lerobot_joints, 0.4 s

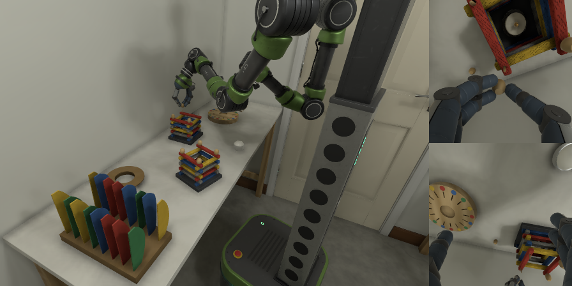R joints -39 -6 133 -55 -110 -101, 411 -96 972, 30 0 -95, -45 88 -14, 125, tips 0 -72 145, 12 71 146, -12 70 146. L joints -25 30 81 -43 -106 -92, 631 46 934, 13 -3 -99, 27 96 0, 9, tips 0 14 145, 12 -12 146, -12 -12 147. Torso joints 635. Base. Camera -204 877 1381, 52 -70 -50, -78 -62 5
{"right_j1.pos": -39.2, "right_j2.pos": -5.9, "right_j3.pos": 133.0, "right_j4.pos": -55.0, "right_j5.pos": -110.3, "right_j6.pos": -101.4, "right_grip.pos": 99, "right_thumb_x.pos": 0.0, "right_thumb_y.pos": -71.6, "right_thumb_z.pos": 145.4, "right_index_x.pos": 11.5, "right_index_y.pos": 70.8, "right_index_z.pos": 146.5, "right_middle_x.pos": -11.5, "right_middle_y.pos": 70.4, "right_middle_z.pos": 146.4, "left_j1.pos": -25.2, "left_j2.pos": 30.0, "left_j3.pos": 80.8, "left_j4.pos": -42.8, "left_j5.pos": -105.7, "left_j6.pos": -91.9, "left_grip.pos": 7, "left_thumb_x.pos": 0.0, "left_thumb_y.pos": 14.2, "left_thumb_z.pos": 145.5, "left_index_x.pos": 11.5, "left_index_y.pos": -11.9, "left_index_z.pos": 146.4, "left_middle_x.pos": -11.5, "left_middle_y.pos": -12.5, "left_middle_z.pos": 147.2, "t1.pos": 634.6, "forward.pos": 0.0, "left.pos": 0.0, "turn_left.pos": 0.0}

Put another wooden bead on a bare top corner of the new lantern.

{"right_j1.pos": -39.2, "right_j2.pos": -5.9, "right_j3.pos": 133.0, "right_j4.pos": -55.0, "right_j5.pos": -110.3, "right_j6.pos": -101.4, "right_grip.pos": 99, "right_thumb_x.pos": 0.0, "right_thumb_y.pos": -72.0, "right_thumb_z.pos": 145.5, "right_index_x.pos": 11.5, "right_index_y.pos": 70.4, "right_index_z.pos": 146.2, "right_middle_x.pos": -11.5, "right_middle_y.pos": 70.5, "right_middle_z.pos": 146.3, "left_j1.pos": -24.8, "left_j2.pos": 27.8, "left_j3.pos": 83.7, "left_j4.pos": -42.9, "left_j5.pos": -106.1, "left_j6.pos": -92.7, "left_grip.pos": 0, "left_thumb_x.pos": 0.0, "left_thumb_y.pos": 10.7, "left_thumb_z.pos": 144.6, "left_index_x.pos": 11.5, "left_index_y.pos": -10.9, "left_index_z.pos": 146.4, "left_middle_x.pos": -11.5, "left_middle_y.pos": -8.4, "left_middle_z.pos": 145.2, "t1.pos": 634.6, "forward.pos": 0.1, "left.pos": 0.0, "turn_left.pos": 0.0}
